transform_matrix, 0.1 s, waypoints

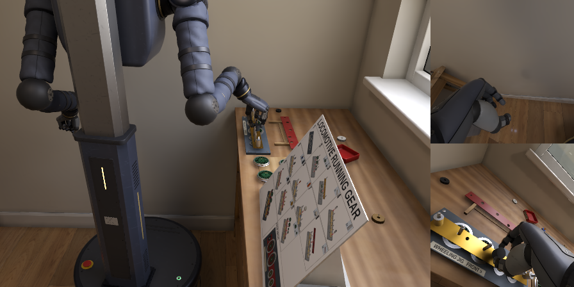R 227 -447 816, 0 -1 -100, 15 -99 1, 9, tips 16 29 124, 15 62 125, 7 45 63, -10 43 56, -22 42 51. L 204 317 706, 0 0 -100, -70 -72 0, 10, tips 15 -29 124, 15 -64 126, 6 -44 74, -10 -40 66, -22 -39 59. Base. Camera -1017 -492 1418, 86 14 -49, 17 -99 1
right matrix: 0.989 0.149 0.003 0.227 0.149 -0.989 -0.008 -0.447 0.002 0.008 -1.000 0.816; gripper: 0.009; thumb: 0.016 0.029 0.124; index: 0.015 0.062 0.125; middle: 0.007 0.045 0.063; ring: -0.010 0.043 0.056; little: -0.022 0.042 0.051
left matrix: 0.716 -0.698 -0.002 0.204 -0.698 -0.716 -0.003 0.317 0.001 0.003 -1.000 0.706; gripper: 0.010; thumb: 0.015 -0.029 0.124; index: 0.015 -0.064 0.126; middle: 0.006 -0.044 0.074; ring: -0.010 -0.040 0.066; little: -0.022 -0.039 0.059
base: 0.000 0.000 0.000

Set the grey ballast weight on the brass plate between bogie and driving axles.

right matrix: 0.990 0.143 0.006 0.228 0.143 -0.990 -0.006 -0.445 0.005 0.007 -1.000 0.810; gripper: 0.000; thumb: 0.017 0.042 0.120; index: 0.017 0.050 0.122; ring: -0.010 0.042 0.056
left matrix: 0.710 -0.704 -0.002 0.204 -0.704 -0.710 -0.004 0.317 0.002 0.004 -1.000 0.707; index: 0.015 -0.064 0.125; middle: 0.006 -0.044 0.073; little: -0.021 -0.039 0.059
